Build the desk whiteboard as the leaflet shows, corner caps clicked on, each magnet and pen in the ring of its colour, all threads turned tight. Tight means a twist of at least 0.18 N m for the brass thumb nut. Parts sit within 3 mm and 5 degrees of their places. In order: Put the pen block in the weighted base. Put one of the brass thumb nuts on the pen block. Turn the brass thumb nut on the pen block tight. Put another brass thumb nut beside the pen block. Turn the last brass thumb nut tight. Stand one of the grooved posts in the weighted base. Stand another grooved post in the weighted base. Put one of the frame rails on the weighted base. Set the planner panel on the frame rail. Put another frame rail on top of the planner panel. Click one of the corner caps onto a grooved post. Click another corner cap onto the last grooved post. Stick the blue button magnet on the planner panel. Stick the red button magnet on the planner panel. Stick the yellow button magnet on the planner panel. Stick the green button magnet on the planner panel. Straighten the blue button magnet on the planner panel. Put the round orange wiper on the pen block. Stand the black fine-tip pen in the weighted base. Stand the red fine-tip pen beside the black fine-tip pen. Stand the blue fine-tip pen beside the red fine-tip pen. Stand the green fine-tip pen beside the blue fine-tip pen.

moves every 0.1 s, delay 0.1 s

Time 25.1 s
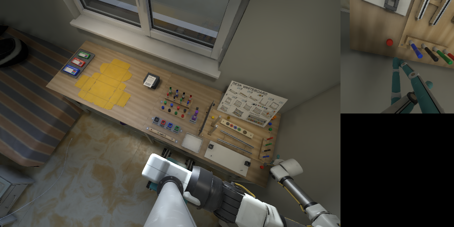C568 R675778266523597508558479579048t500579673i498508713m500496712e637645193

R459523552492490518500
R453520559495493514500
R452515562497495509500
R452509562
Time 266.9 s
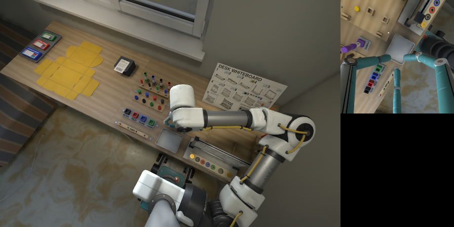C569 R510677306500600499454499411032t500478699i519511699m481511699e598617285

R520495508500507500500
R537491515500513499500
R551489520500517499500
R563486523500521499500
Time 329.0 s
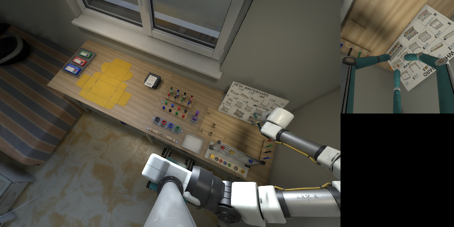C568 R638722330525593526531467589036t500476699i521512700m479512700e629596237

R460466511497544515500e500504515
R468454506497545513500e499501509
R478444503497546511500e495493504
R484437499497546510500e491486500
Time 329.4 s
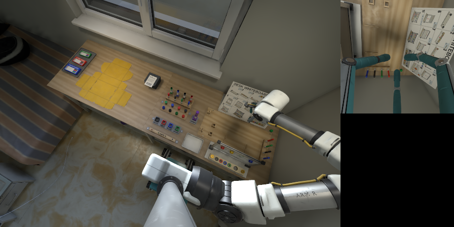C569 R625711333519598511576478561036t500476699i521512700m479512700e629599244

R489432497498546508500e491486496
R491428495499546506500e489483493
R494434494499542503500e492488492
R496443494500534502500e496493493
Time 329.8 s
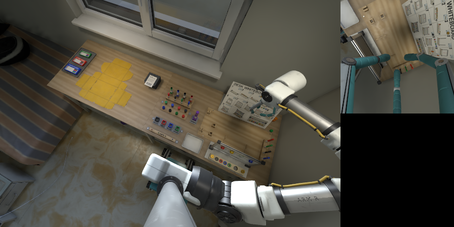C569 R621685331513599500599487506036t500476699i521512700m479512700e625592242

R497460495500523501500e499498494
R498478497500512500500e501500496
hold
hold
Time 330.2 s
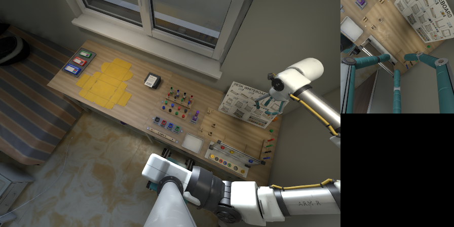C568 R621675330511599498598488485036t500476699i521512700m479512700e624591241

hold
hold
B499492500
B498477500
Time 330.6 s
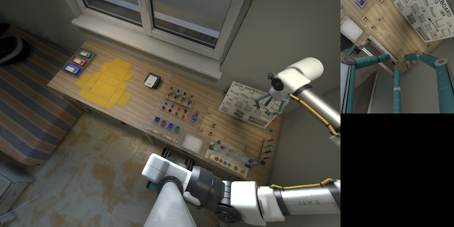C569 R621675330512599498598488485036t500476699i521512700m479512700e624591241

R501499498 B496462500
B496456499
B496459499
B497471500
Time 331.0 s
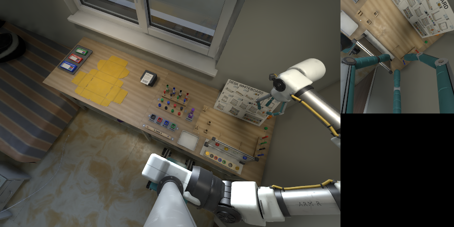C569 R624675328512599498598488485036t500476699i521512700m479512700e627592240

B498488500
hold
hold
hold
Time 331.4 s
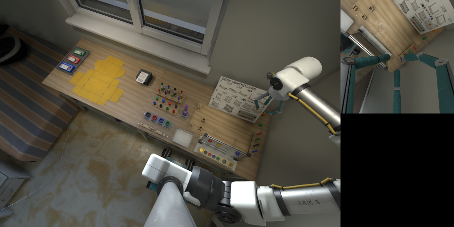C568 R617676332511599498598489485036t500476699i521512700m479512700e618591244

hold
hold
hold
hold
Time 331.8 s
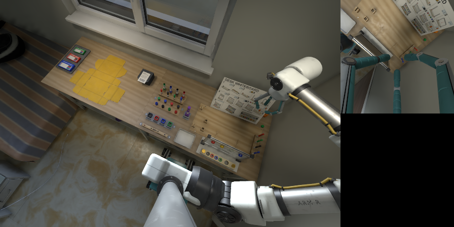C569 R621675329512599497598488485036t500476699i521512700m479512700e626591241

hold
hold
hold
hold
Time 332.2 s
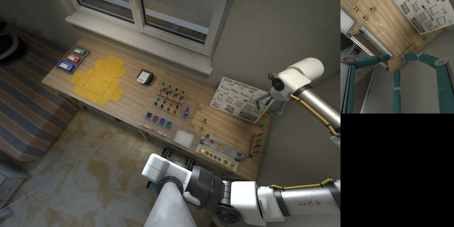C568 R621675330511599498598488485036t500476699i521512700m479512700e624591241

B500500500
R498500499
R499504499e498502498
R500510499e494503499
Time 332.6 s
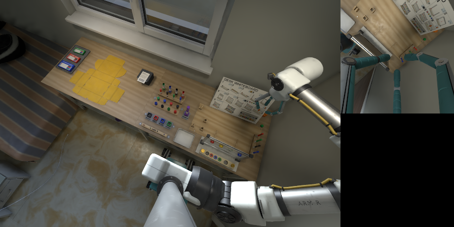C569 R621675330512599498598488485036t500476699i521512700m479512700e624591241

R499515499e492507499
R498520500e493513500
R498526499e494518500
R498531500e495521501
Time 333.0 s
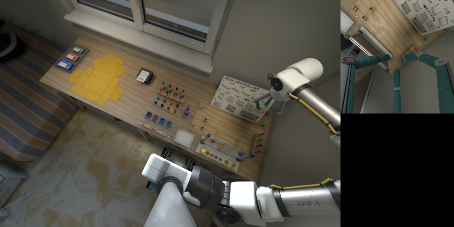C568 R621676329512599498598488485036t500476699i521512700m479512700e621587241

R498530499e497523501
R498528499e498523500
R498525500e499523500
R499524499e499523500
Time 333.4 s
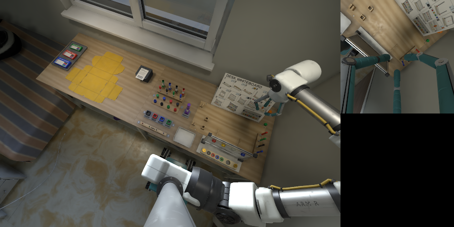C569 R621677329512599498598488485036t500476699i521512700m479512700e619584241

R499524500e499524500
R499525500e500525500
R498525500e500525501
R498524500e501525500
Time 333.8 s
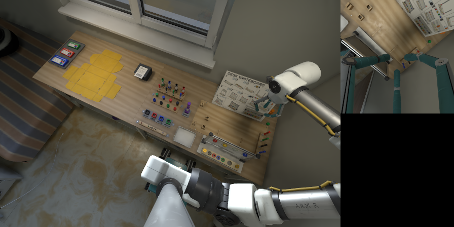C568 R620678327512599498598488485036t500476699i521512700m479512700e618583240

R498523499e501525500
R498524499e501525501
R499524499e501525501
R499525500e501525501
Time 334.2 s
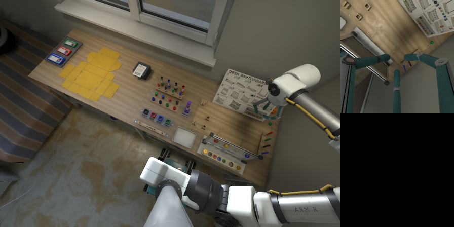C568 R619678324512599498598488485036t500476699i521512700m479512700e616582237

R499525500e502526501
R498526500e502526502
R498525499e502526501
R498525499e502526501
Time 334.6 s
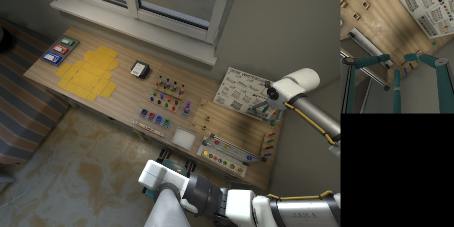C569 R617678321512599498598488485036t500476699i521512700m479512700e614581233

R498524499e502526501
R499525500e503526502
R499523500e503525501
R498522499e502524501
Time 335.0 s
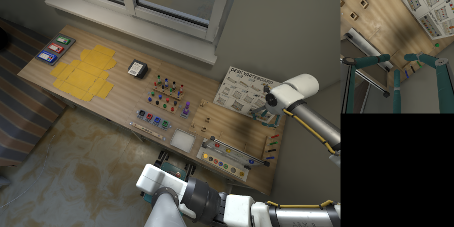C569 R614678315512599498598488485036t500476699i521512700m479512700e611580228

R498518499e502523499
R498514498e501521499
Re500513499
hold
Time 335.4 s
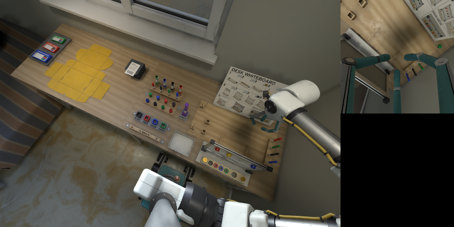C569 R611676308512599498598488485036t500476699i521512700m479512700e608579221

hold
hold
hold
hold
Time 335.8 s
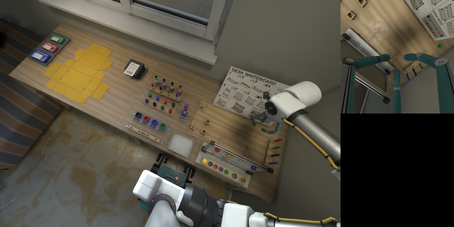C569 R611675307512599498598488485036t500476699i521512700m479512700e607579219

hold
Re506506499
Re515515498
Re523524497
Re527529498
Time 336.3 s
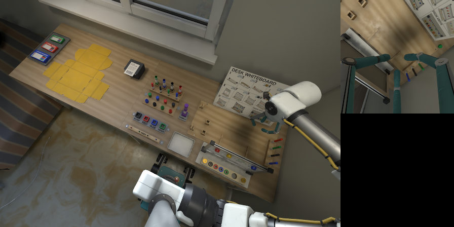C569 R611675307512599498598488485036t500476699i521512700m479512700e609581219

hold
Re513514499
hold
hold
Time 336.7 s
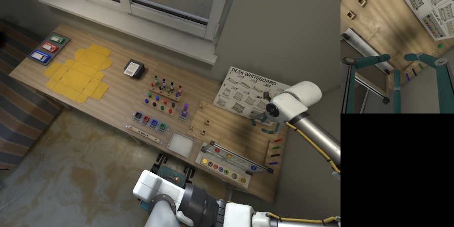C569 R611675307512599498598488485036t500476699i521512700m479512700e615587218

hold
hold
R500499500
R510499503
R525499507
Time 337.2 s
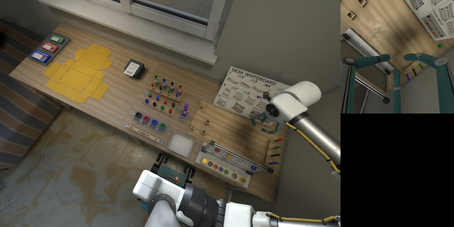C569 R611675307512599498598488485036t500476699i521512700m479512700e616588219

R545499511
R561499514
R572499516
R577498516
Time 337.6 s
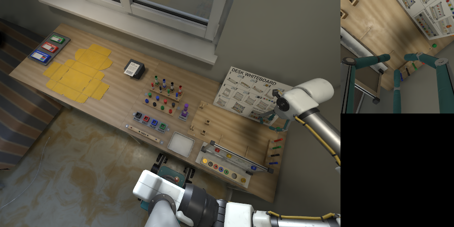C569 R624675310511599498598488485036t500476699i521512700m479512700e618591220

R578498515
R578498514
R577497514
R574497514
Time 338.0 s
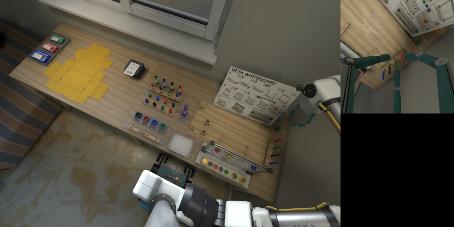C569 R650675315511599497598489485036t500476699i521512700m479512700e620596227

R562498512
R547498509
R527498505
hold
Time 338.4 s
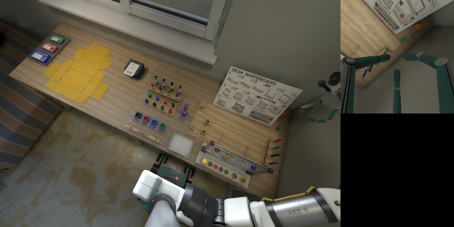C569 R673675319511599497598489485036t500476699i521512700m479512700e621602239

R501498500501500499500
hold
hold
hold
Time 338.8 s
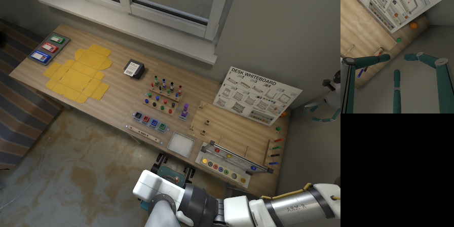C569 R676675320512599498598488485036t500476699i521512700m479512700e621603241

hold
R498498498
hold
hold
hold
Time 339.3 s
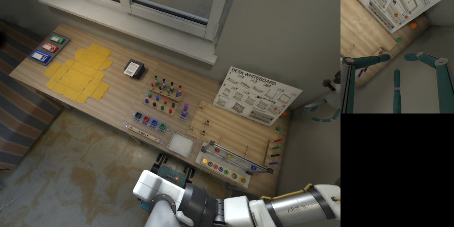C569 R676675320512599498598488485036t500476699i521512700m479512700e621603241

hold
R498502500
R499509500e504514505
R499519500499500500500e506523505
R500529500e507529504
R499534501e508530503
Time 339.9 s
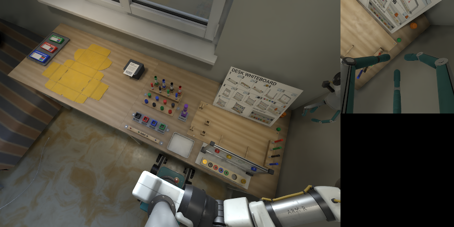C568 R676675318512599498598488485036t500476699i521512700m479512700e621603239

R499532500e508529501
R498528499e508528500
R498525499e508527499
R497519498e507524498
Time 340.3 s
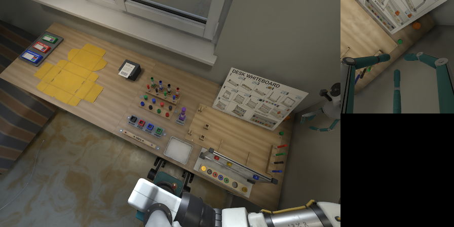C569 R670677307512599497598488485036t500476699i521512700m479512700e618603226

R497511498e505520498
R497501497501500500500e502512499
hold
hold
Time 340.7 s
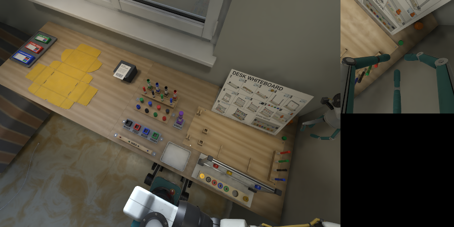C569 R666674298512599498598488485036t500476699i521512700m479512700e615599216

hold
hold
hold
R497512503500501499500
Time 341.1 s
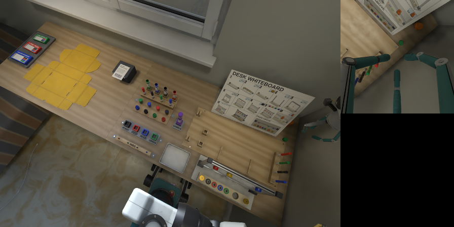C569 R665672297512599498598488485036t500476699i521512700m479512700e615598215

R495526507500502499500
R494548510500503500500
R498563511500503500500
R509572506500503500500
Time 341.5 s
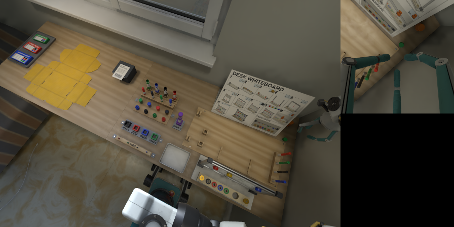C569 R665679299512599498598488483036t500476699i521512700m479512700e616600216

R521572500501503500500
R528566496501503500500
R527558494
R519545495501501499500
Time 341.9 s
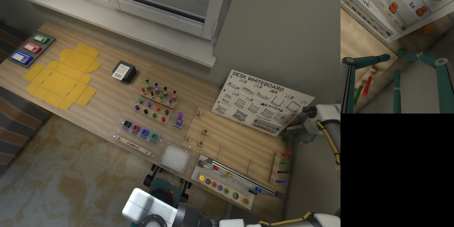C569 R670704300511599497597488480036t500476699i521512700m479512700e619610221

R509532496
R502519498
R498510499
R498505499
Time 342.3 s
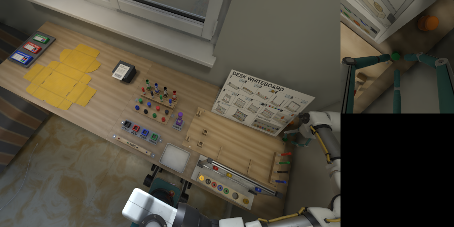C569 R675717299512599498597488479036t500476699i521512700m479512700e621616223

R498503499
hold
hold
hold
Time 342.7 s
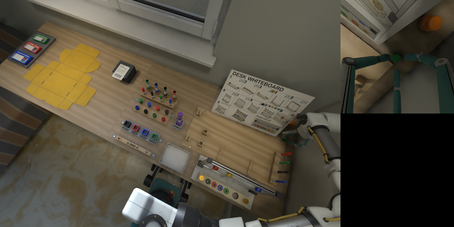C569 R675719299512599498597488479036t500476699i521512700m479512700e621617223

hold
R499505499
R499511499
R499516499
R500515499
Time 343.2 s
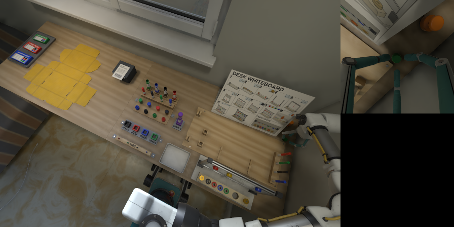C569 R675722298512599498597488479036t500476699i521512700m479512700e622618224

R499512499
R499507499
R499503499
hold
